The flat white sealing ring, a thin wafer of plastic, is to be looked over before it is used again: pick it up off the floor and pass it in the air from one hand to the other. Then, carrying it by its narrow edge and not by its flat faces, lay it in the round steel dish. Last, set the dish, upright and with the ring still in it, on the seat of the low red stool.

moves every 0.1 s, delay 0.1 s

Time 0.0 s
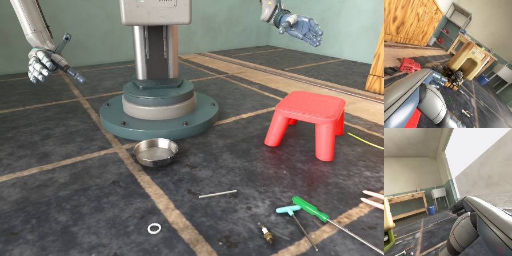C525 R419543421580537452471454416093t515490622i521603619m504605623r487605619l472601598e374457473 L582524480470529409404494529093t515510622i521397619m504395623r487394619l472398598e542444492

hold
Rm500499500
Ri498500500m500485501r500493502l500498501
Ri496500500m500461494r500464501l501481507
Ri495500500m501443477r501442485l504457503
Rm502450466r503440464l509440482
Rm502472471r504463462l509453467
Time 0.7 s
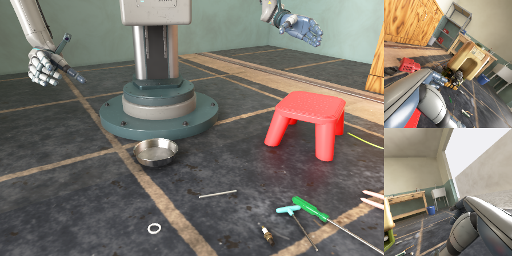C525 R419543421580537452471454416070t515490622i516603619m505547603r489546606l475557602e374457473 L582524480470529409404494529093t515510622i521397619m504395623r487394619l472398598e542444492

Rr503485473
Rm501497494l502495488
Rr500499495l501499498
Rm500499499l501499498 Lm500501500
Rr500500498 Li498500500m500515501r500508502l500502501
Rl501499497 Li496500500m500539494r500536501l501519507
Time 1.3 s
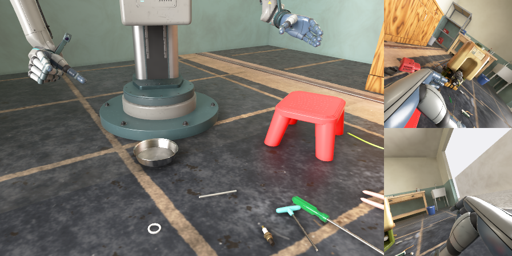C525 R419543421580537452471454416065t515490622i516603619m506536587r491532579l481533573e374457473 L582524480470529409405494529093t515510622i521397619m504396623r487395619l472399598e542444492

Rl501500498 Li495500500m501557477r501558485l504543503
Lm502550466r503560464l508560482
Lm502528471r504537462l509547467
Lr503515473
Lm501503494r501502490l503506488
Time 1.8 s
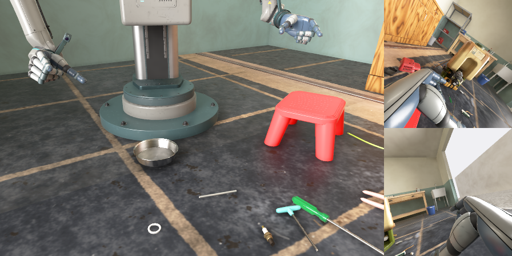C525 R419543421580537452471454416065t515490622i516603619m506536587r491532578l481532570e374457473 L582524480470529409404494529066t515510622i516397619m506462590r491467586l480464581e542444492

Rt500501500i500499500 Lr500501495l501501498
R502501498t500512500i499489503 L499499499499501499500l501501498
R505501496t500512500i499490503 L498498498498502498500r500501497
R512503491501500501500t500511500 L495497496497504496500
R519505485502499503500t500509495i500493499 L491495493495507494500l501500498
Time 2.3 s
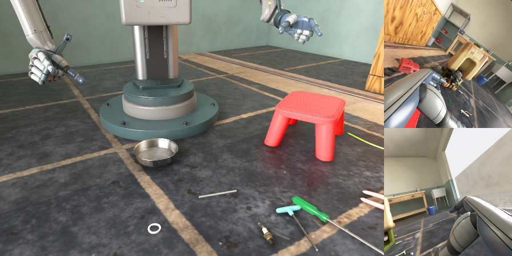C525 R421543420580537452471454416049t515501622i515594621m506536587r491532578l481532570e375457472 L581523479469527409405496531065t515510622i516397619m507464587r491468579l481468572e543444493

R523505481503498507500t500511487i500489489 L489493491493509491500
R524505480505497511500t500509487i501487484 L488492490492511490500
R525505479507496513500t501509489i501490486 L487491489492512490500l501500500
R524505479508497513500i501497493 L487491489492512490500
R523504480507497513500t501505497i501498498 L487491489491511489500
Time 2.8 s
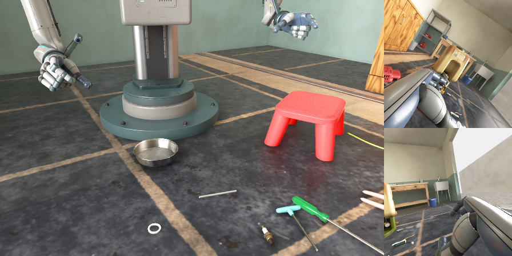C525 R434547409574554461483458411026t516516607i516578607m506536587r491532578l481532570e390452467 L574519474457522413414517547065t515510622i516397619m507464587r491468578l481468571e550441500

R524504481507496514500t500504499i500497499m500500499r500499498 L487491489491511490500
R524506480507496514500t500501500i500501500m499500500r500500499 L487491488491512490500
R524506480507497514500i500499500m499500500 L487491488492512489500
R524507480507497514500m500500501 L488491489492512489500
R524507480507496514500m501500500 L487490489492512490500
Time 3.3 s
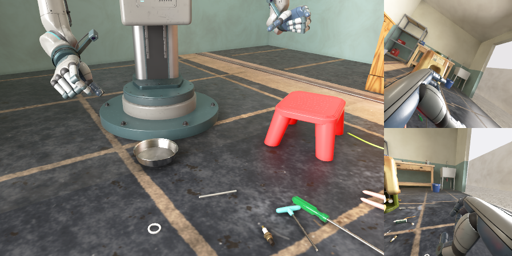C525 R448551398559577475500469405022t516520606i516577606m506536587r491532578l481532570e408447466 L566513467441519421434545560065t515510622i516397619m507464587r491468578l482468571e558438509

R523509481507496513500 L487491489492511490500
R524510481507496513500 L487490488492511489500
R523512481507497514500 L487490488492511489500
R522514482507497514500 L487490488491512490500
R522515482507496514500 L487490488491512490500
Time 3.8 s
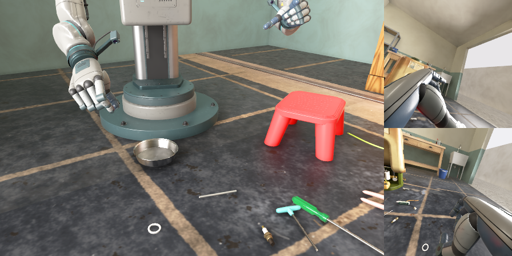C525 R459558388539591490513484402022t516519606i516576606m507536587r491532578l481532570e420450464 L558508461430520432458565563065t515510622i516397619m507464587r491468578l482468571e561437514

R522517483507496514500 L486491488492511489500
R520517484506496512500 L487491488493510490500
R517515486505497511500 L489491489493510491500e498499498
R512511489503498508500 L491493491494508493500
R508506494502499505500 L494496495496505496500
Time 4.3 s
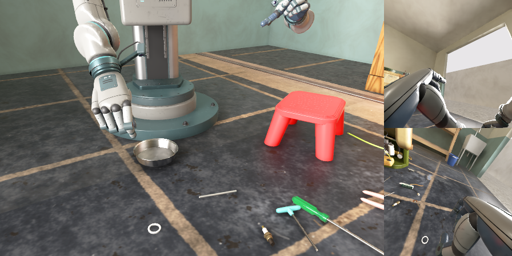C525 R468566381520598502521498402022t516519606i516576606m507536587r491532578l481532570e423463460 L552504456422525442480578559065t515510622i516397619m507464587r491468578l482468571e560436514

R504503497501499503500 L497497498498503498500
R501501499 L499499499
hold
hold
hold
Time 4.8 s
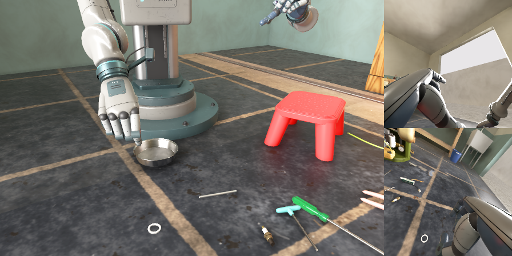C525 R469567380517598504522500402022t516519606i516576606m507536587r491532578l481532570e423465460 L550503455421525444485580558065t515510622i516397619m507464587r491468578l482468571e560436515

R500502500 L501501500
R500506500e499507500 L501506500e499506500
R500512500e499513500 L500512500e499512500
R500517500e500517500 L500517500e499517500
R500521500e501521500 L500522500e501521500
R500527500e501526499 L500527500e503526499
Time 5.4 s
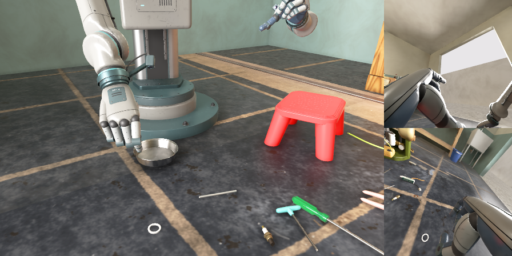C525 R469573380517598504522500402022t516519606i516576606m507536587r491532578l481532570e423472460 L550509455421525444485580558065t515510622i516397619m507464587r491468578l482468571e561444514

R500527500e501526499 L500526500e503525500
R500523500e501523500 L500523500e501522500
R500520500e500521500 L500521500e499521500
R500522500e500522500 L500522500e500522500
R500521500e500522500 L500521500e499521500
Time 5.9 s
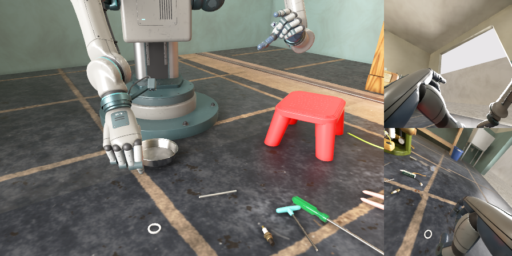C525 R469586380517598504522500402022t516519606i516576606m507536587r491532578l481532570e423485459 L550522455421525444485580558065t515510622i516397619m507464587r491468578l482468571e561456514

R500522500e500522500 L500522500e500521500
R500522500e500522500 L500522500e500522500
R500521500e500521500 L500521500e500521500
R500520500e500520500 L500520500e499520500
R500521500e500521500 L500520500e499520500
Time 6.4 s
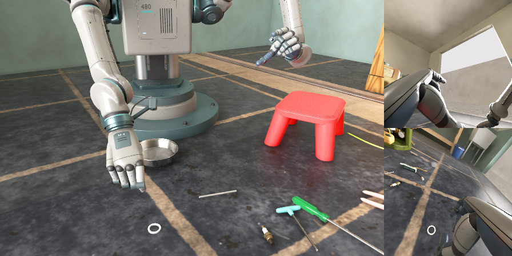C525 R469599380517598504522500402022t516519606i516576606m507536587r491532578l481532570e423496459 L550535455421525444485580558065t515510622i516397619m507464587r491468578l482468571e561468514

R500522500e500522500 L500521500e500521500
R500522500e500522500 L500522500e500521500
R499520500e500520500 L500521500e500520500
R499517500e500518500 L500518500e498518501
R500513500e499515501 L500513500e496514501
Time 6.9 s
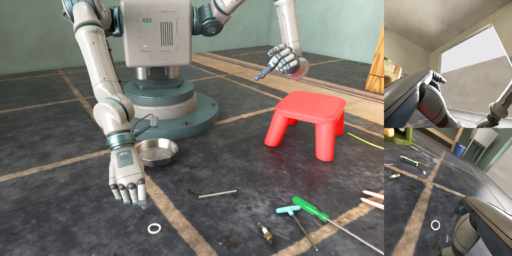C525 R469609380517598504522500402022t516519606i516576606m507536587r491532578l481532570e423507459 L550545455421525444485580558065t515510622i516397619m507464587r491468578l482468571e561479514

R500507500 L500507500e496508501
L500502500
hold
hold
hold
